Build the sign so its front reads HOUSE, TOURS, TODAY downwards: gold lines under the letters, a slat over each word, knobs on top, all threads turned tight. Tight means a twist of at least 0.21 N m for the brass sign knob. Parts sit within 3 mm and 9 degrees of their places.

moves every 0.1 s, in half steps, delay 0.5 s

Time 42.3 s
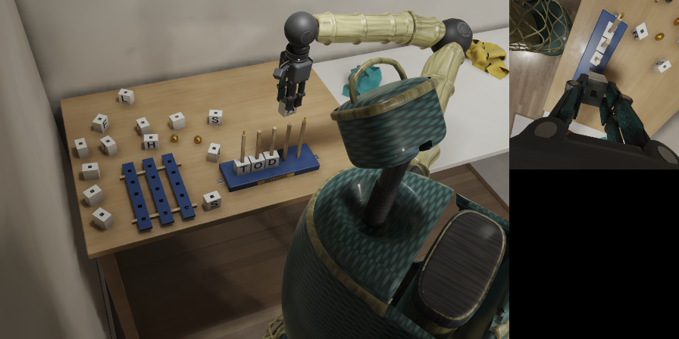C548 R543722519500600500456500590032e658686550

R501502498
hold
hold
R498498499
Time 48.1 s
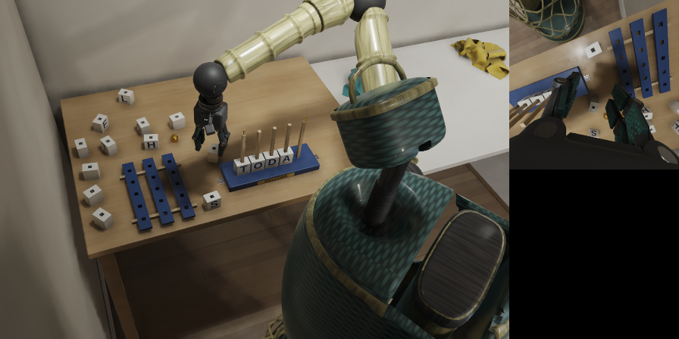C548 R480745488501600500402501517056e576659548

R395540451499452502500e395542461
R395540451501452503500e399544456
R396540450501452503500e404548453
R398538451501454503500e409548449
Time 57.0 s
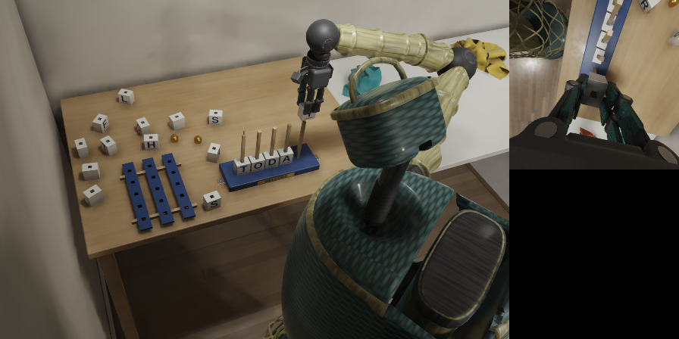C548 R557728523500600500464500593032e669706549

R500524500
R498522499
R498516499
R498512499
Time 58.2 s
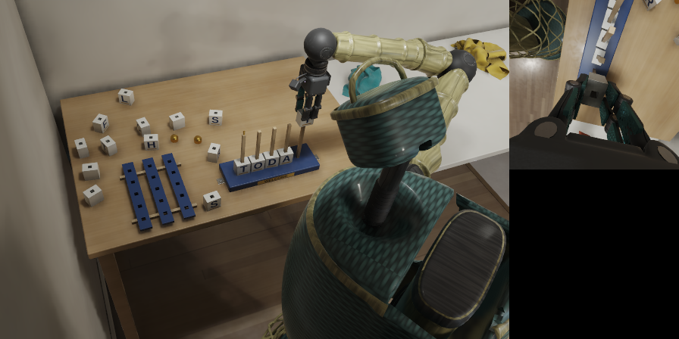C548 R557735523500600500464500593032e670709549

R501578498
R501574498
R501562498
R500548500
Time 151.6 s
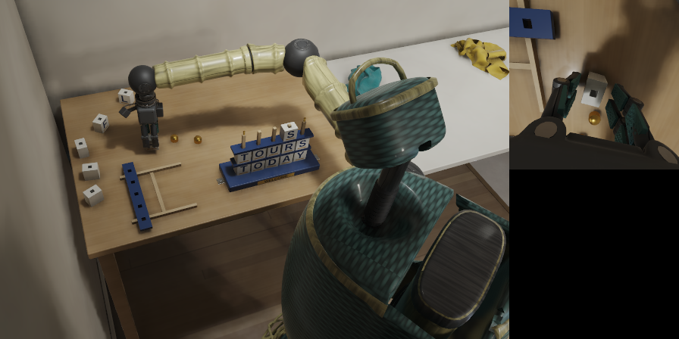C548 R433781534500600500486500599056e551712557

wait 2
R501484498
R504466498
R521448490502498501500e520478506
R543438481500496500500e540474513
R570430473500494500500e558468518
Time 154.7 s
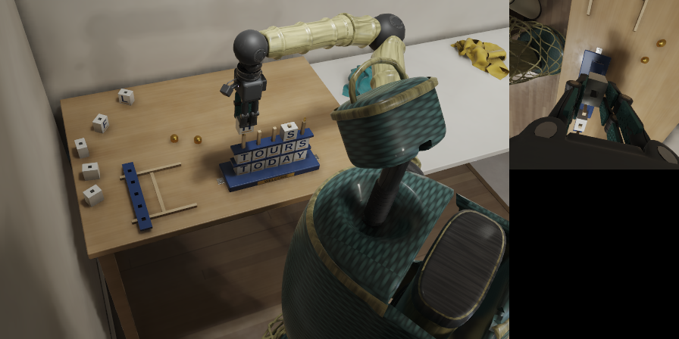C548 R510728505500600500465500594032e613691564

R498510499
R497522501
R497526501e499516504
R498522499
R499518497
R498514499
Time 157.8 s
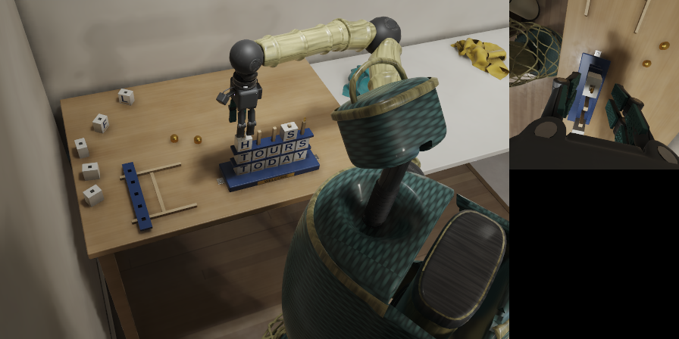C548 R504734505500600500465500594056e604693565

R379542492501504503500e396512479
R381540493501504503500e395516473
R381542493501504503500e400514469
R382542494501504503500e400518465
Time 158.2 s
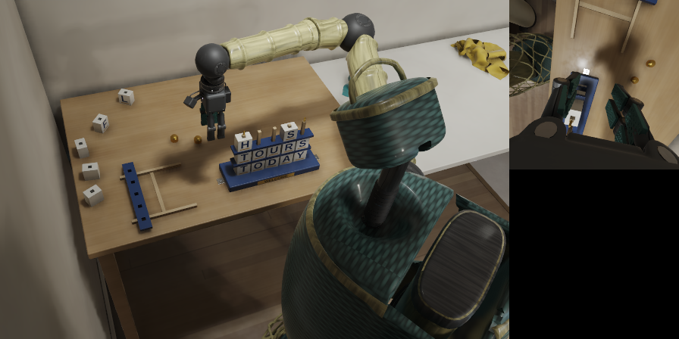C548 R480741503501600500467501594056e580692563

R384540492501504503500e403522462
R381540493501504503500e406518457
R381540493503504502500e403522450
R381540493503504502500e405522444
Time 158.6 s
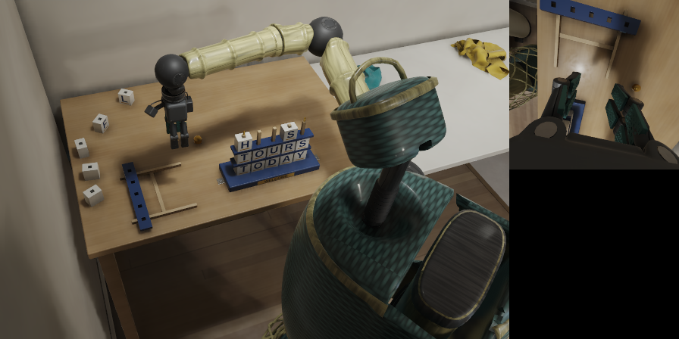C548 R454750502501600499470501596056e557695557

R384540492501504503500e407526441
R392536494501504503500e421528442
R406532495e429522444
R423528495502502504500e444518451
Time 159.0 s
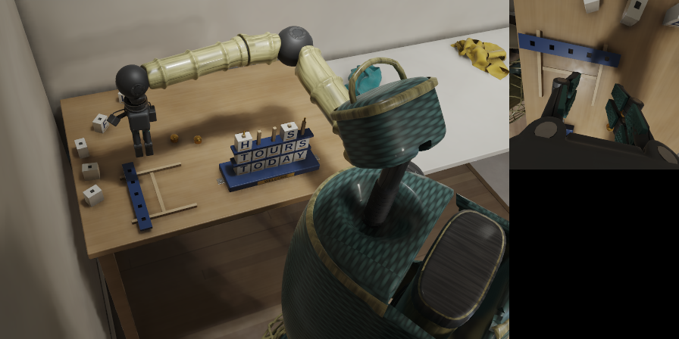C548 R428759500501600499473501596056e535700547

R441520498e452516460
R461514500502502501500e469514471
R476508500
hold
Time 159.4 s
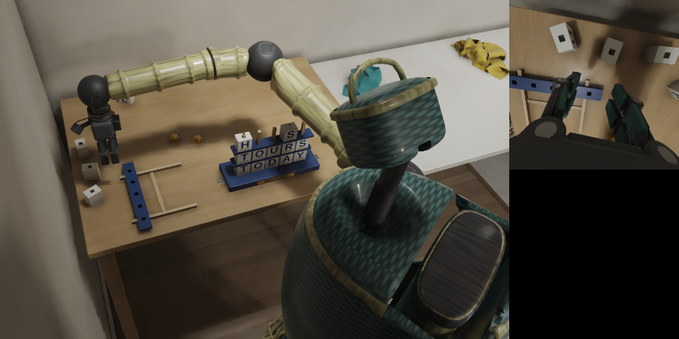C548 R403767499501600499476501597056e516705533

hold
R502500501
hold
hold
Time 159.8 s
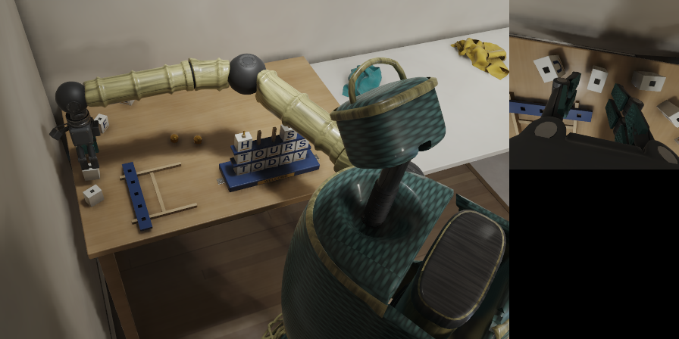C548 R392771498501600500477501597056e508708526

hold
R500510500
R500524500
R499536502
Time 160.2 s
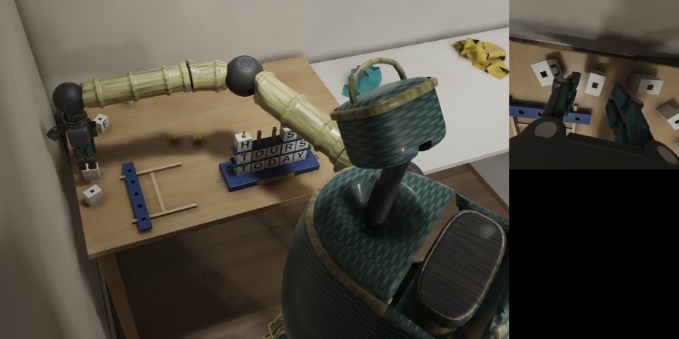C548 R391771498500600500477500597056e508708526

R499538502
R500530500e499522502
R500518500499498502500
R500510500
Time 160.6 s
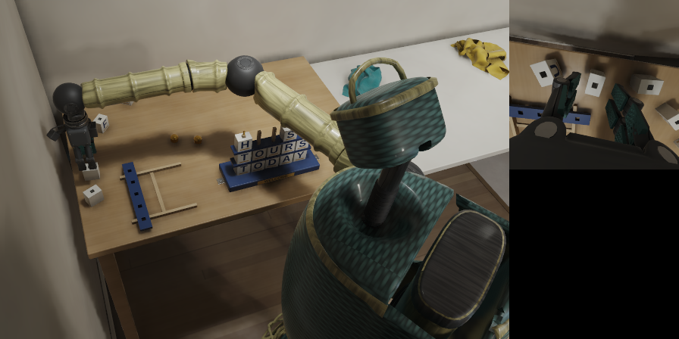C548 R391773498500600500477500597056e508709526

hold
hold
R500498500502500501466
hold
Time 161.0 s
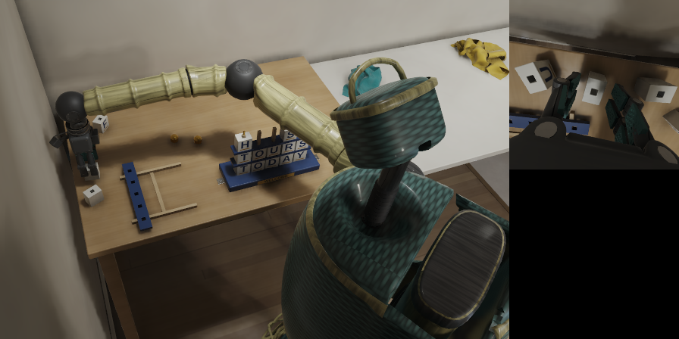C548 R391781498500600500477500597056e508713526

hold
hold
hold
hold
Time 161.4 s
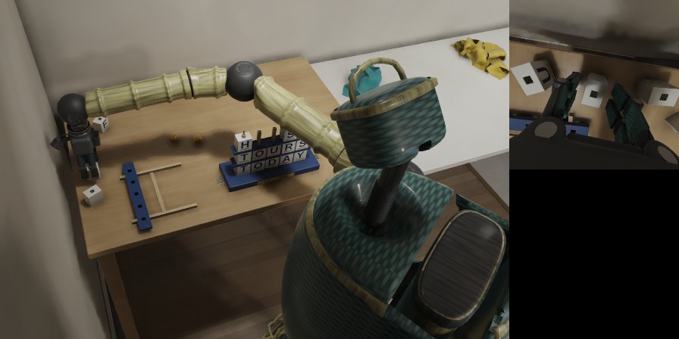C548 R391781498500600500477500597056e508713527

hold
hold
R500484500
R503468499500498500500
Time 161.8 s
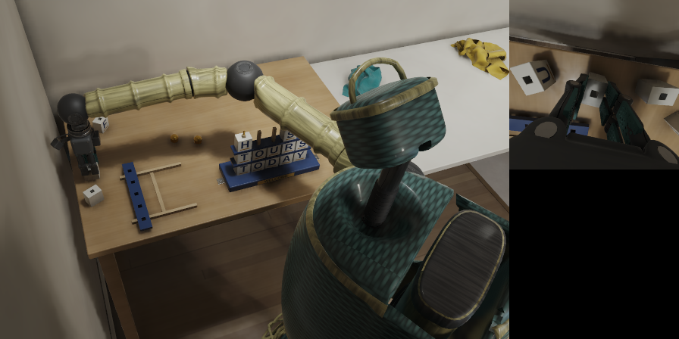C548 R391781499499600500477500597032e508713527

R519456501500486500500
R540452501501472498500e529478528
R565452504499454497500e553482546
R586456509498438499500e568480560
R596458508498430499500e579478562
R599458508499428497500e578482556
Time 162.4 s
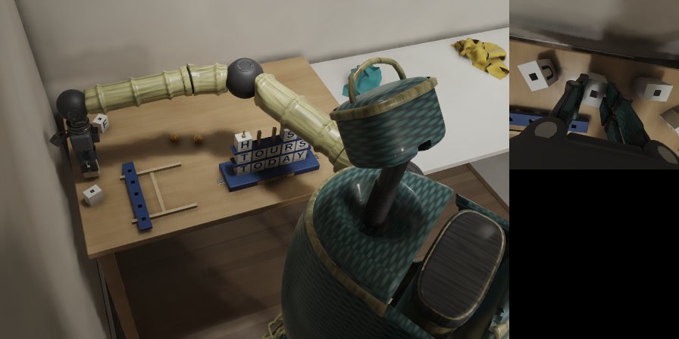C548 R393775499499600500472500596032e510709528

R599458508501428498500e580482553
R599458508499428497500e581484549
R601456509499428497500e583484545
R601456509499428497500e581490541
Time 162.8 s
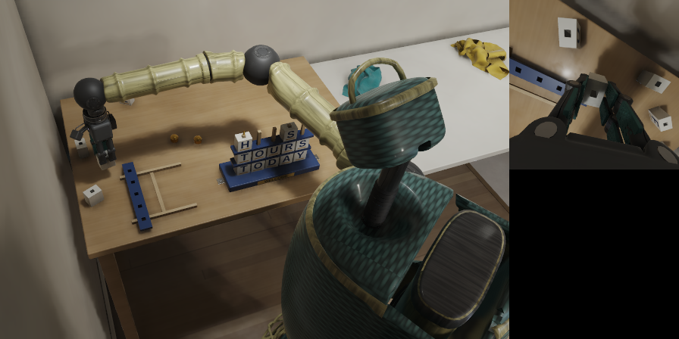C548 R410765500499600500435499576032e524705540

R600458506499428497500e581490537
R600460506499426497500e585490535
R599458508499426497500e583494531
R599456508499428497500e583498528
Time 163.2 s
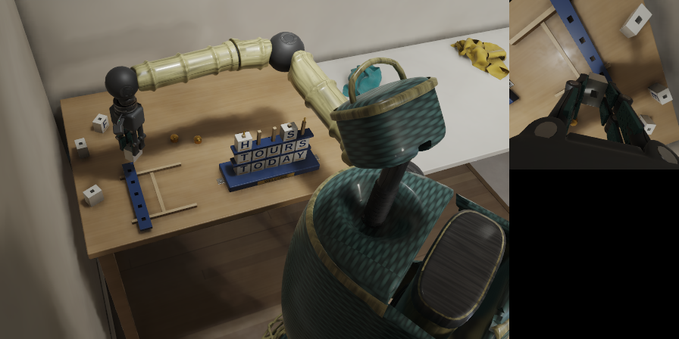C548 R432756502499600500405499530032e542701551

R599458508499428497500e581500524
R599458508501428498500e584498522
R599458508501428498500e587496519
R601458509499426497500e585500515
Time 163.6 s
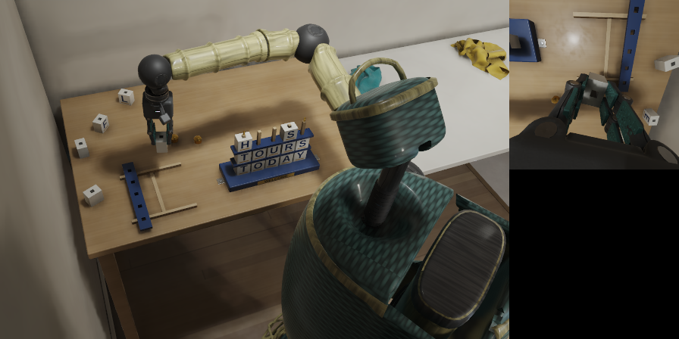C548 R454746504499600500403499476032e561699559

R599458508499426497500e586504513
R599456508499428497500e590488507
R599458508499428497500e595476500
R600456506501428498500e593488499
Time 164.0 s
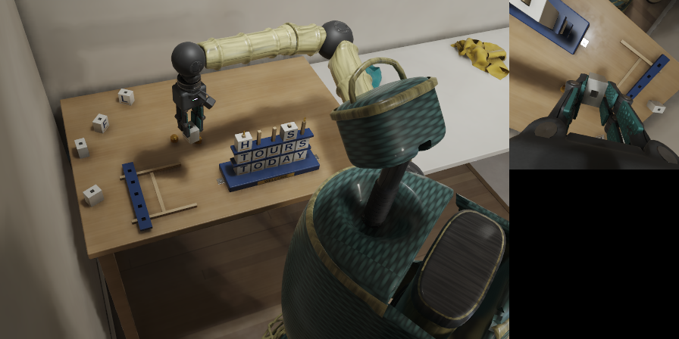C548 R476737506499600500430500429032e580698564

R593458506501432498500e583502499
R583468507499438497500e572510499
R569488506499448497500e563514497
R553510505499460497500e552522499
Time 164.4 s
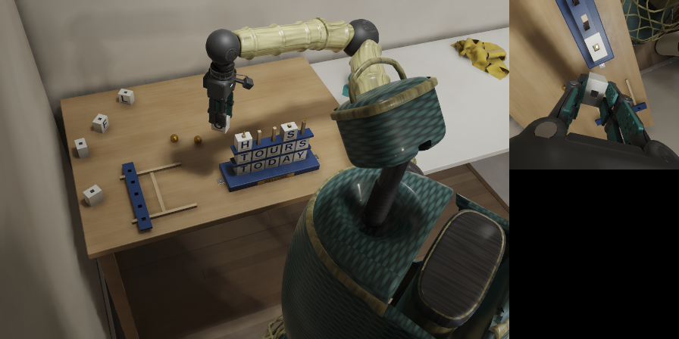C548 R500727508499600500485500401032e600696566

R532532503499476497500
R514548500501488498500
R504542498
R501524498500500500500
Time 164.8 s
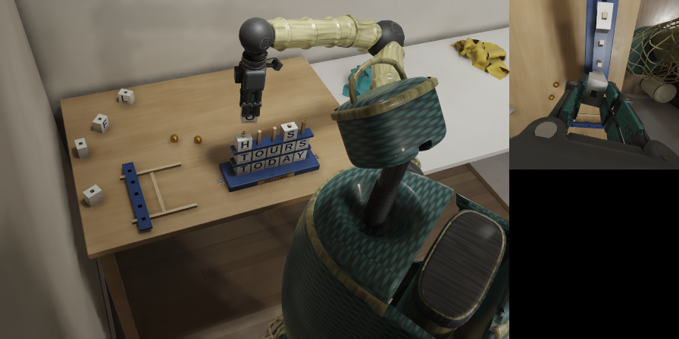C548 R516722509499600500524500403032e617698565

hold
R498502499
hold
hold
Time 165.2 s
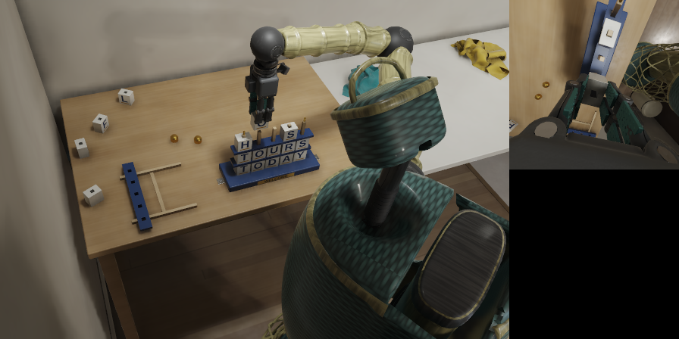C548 R521730510500600500536500407032e623702565

hold
hold
hold
R501506498
R502512497
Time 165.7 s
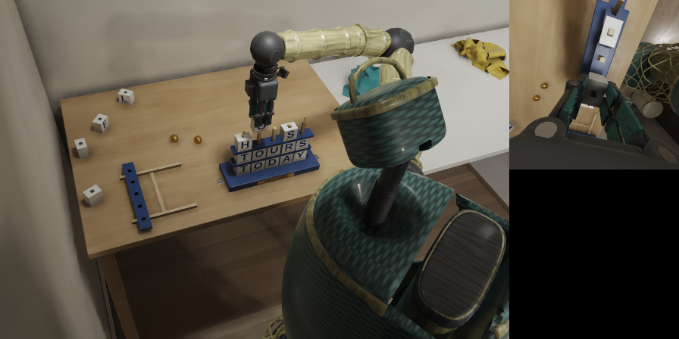C548 R521731510500600500536500407032e623703565

R501514496
R499512497
hold
R500502500
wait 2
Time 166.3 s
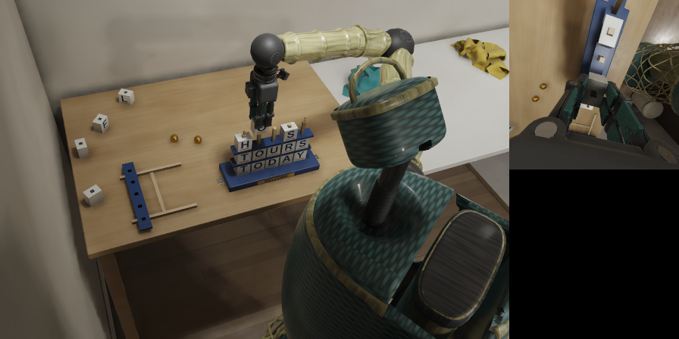C548 R521733509500600500536500407032e624704565

R498514499
R498532499
R498544499e505526503
R500548500e506526502
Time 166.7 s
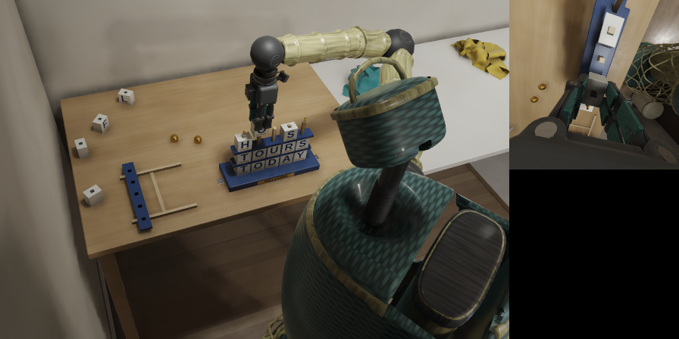C548 R521734510500600500536500407032e624704565

R500540500
R499522497500500500524
R499510497
hold
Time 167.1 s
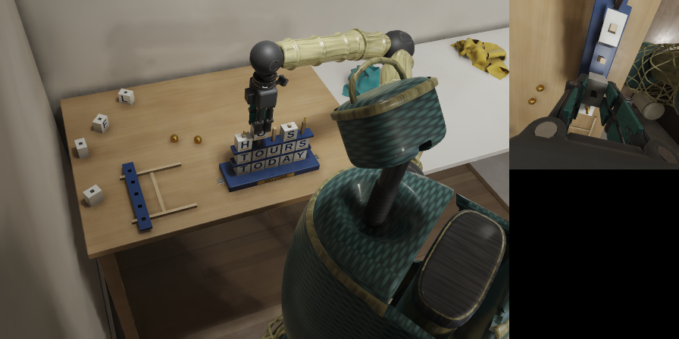C548 R521740510501600500536500407032e624707566

hold
hold
hold
R498484499
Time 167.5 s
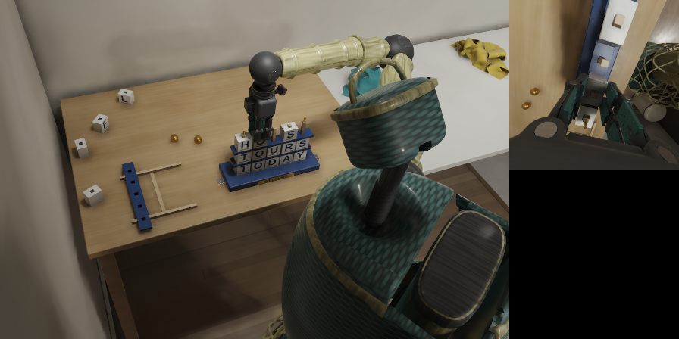C548 R521747509501600500536500407050e625709566

R498464499
R496440499
R491426499500502500500e483474500
R473434501500508500500e466476503
R448458505500516500500
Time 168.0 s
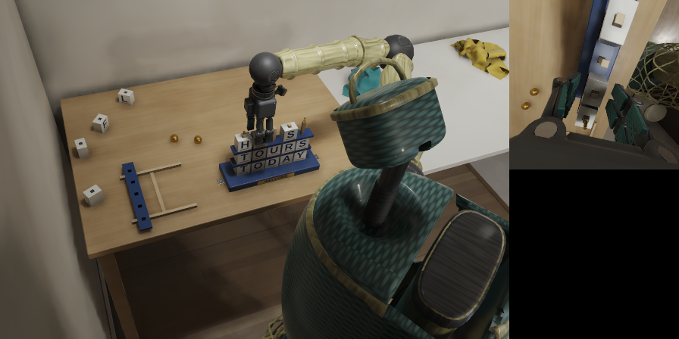C548 R521745509501600500536500407056e625709566

R417494508500524500500
R395522507500530500500e409492505
R384534509500534500500e398500503
R381538510502536501500e396504499
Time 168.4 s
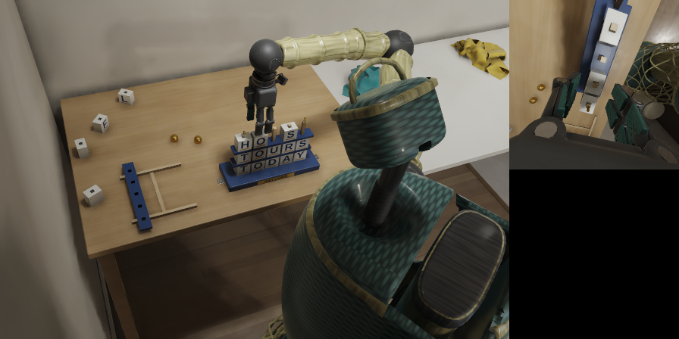C548 R519733510500600500534500406056e621703566

R381538510502536501500e401500495
R381538510502536501500e402502490
R381536510501536503500e403506486
R380538512501536503500e405506483
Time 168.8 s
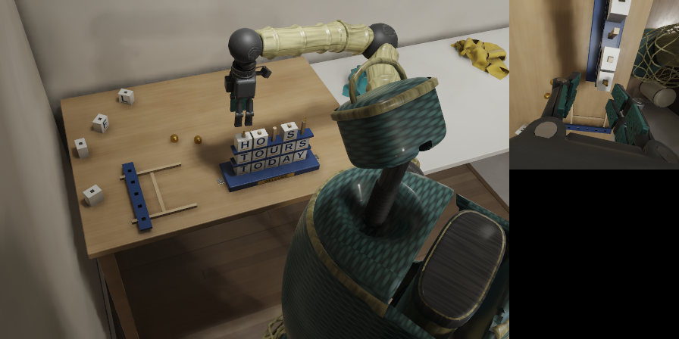C548 R500733511501600499515499401056e601701566

R380540512501536503500e401510478
R381538510502536501500e402510473
R381538510502536501500e402512469
R381538510502536504500e403512464
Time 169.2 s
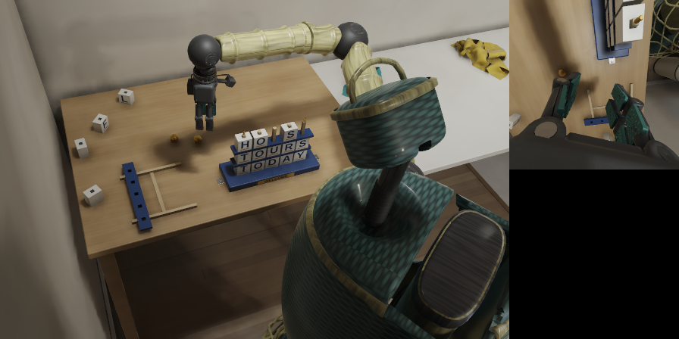C548 R474741514501600500488500401056e579701564

R381538510502536504500e408510461
R381538510501536503500e407512455
R380538512501536503500e402518449
R383540511502534501500e403520443
